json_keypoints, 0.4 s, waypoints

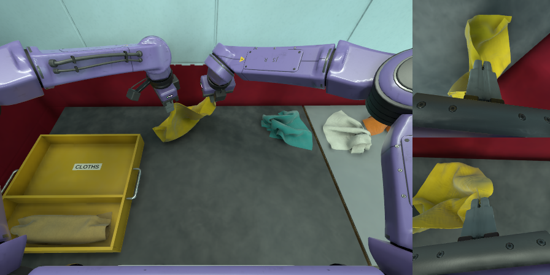R 625 -25 176, 41 8 -91, 22 -97 2, 2. L 576 125 177, 15 0 -99, 85 50 13, 2. Base. Head 0 54. Camera 123 0 638, 58 0 -81, 0 -100 0
{"right": {"points": [575.9, -34.9, 284.5, 622.7, -14.5, 175.3, 627.7, -36.4, 175.7]}, "left": {"points": [558.6, 124.2, 295.7, 585.5, 130.2, 178.4, 566.7, 119.2, 175.6]}, "base": [0.0, 0.0, 0.000], "head": [0.000, 0.951]}

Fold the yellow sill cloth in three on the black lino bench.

{"right": {"points": [552.2, -79.4, 359.1, 604.3, -65.4, 251.5, 606.5, -86.3, 251.8]}, "left": {"points": [549.4, 106.5, 364.2, 594.0, 109.5, 252.3, 575.6, 103.8, 246.7]}, "head": [-0.003, 0.949]}
